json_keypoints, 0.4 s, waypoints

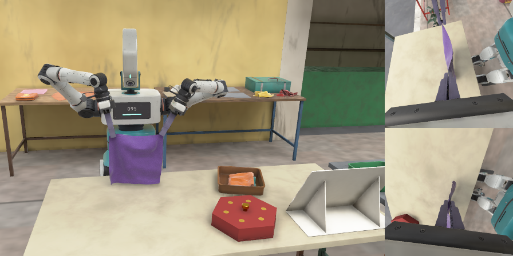R 429 -107 1076, 9 21 -97, -100 1 -9, 8. L 432 126 1075, 8 -49 -87, -100 1 -9, 2. Base. Camera 2008 -117 1606, -93 23 -30, 23 97 4
{"right": {"points": [417.9, -132.8, 1192.8, 443.3, -107.5, 1077.4, 415.0, -107.3, 1074.7]}, "left": {"points": [422.6, 185.2, 1179.0, 421.3, 126.1, 1074.0, 442.8, 125.9, 1076.1]}, "base": [0.0, 0.0, 0.000]}

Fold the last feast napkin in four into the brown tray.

{"right": {"points": [437.0, -133.1, 1169.0, 458.4, -108.5, 1052.8, 433.4, -108.3, 1051.0]}, "left": {"points": [442.2, 186.0, 1155.3, 438.6, 127.0, 1050.4, 459.9, 126.7, 1052.0]}}
